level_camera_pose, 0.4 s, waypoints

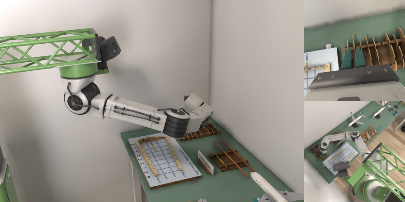R 129 786 1496, -17 81 56, 96 0 29, 13. Base. Camera 841, -2 39 92, 100 5 0
R532696624483581556596500529013 B500500500

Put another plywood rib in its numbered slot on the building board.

R532702624
